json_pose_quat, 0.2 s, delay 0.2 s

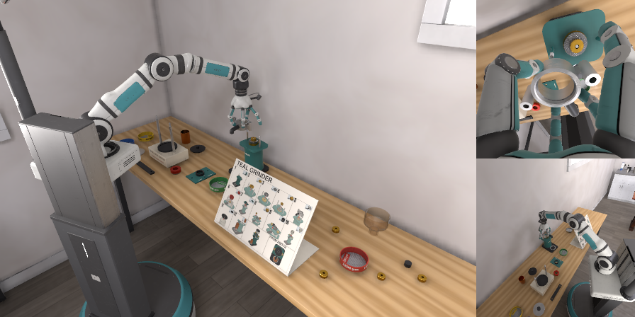R 629 -398 276, 0 1 -100, -99 13 0, 68, tips 0 -41 146, 89 -29 144, 25 35 146, -24 34 146, -89 -29 145. Base. Camera -813 -1011 983, 79 35 -51, 39 -92 -4
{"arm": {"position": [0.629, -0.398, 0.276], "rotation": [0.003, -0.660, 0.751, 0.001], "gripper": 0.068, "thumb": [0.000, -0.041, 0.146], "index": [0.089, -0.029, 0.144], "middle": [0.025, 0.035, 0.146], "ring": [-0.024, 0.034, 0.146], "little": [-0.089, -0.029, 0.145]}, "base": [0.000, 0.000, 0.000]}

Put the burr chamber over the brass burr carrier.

{"arm": {"position": [0.629, -0.454, 0.270], "rotation": [0.000, -0.565, 0.825, -0.001], "gripper": 0.053, "thumb": [0.000, -0.020, 0.138], "middle": [0.013, 0.018, 0.140], "ring": [-0.014, 0.018, 0.140], "little": [-0.090, -0.030, 0.145]}}
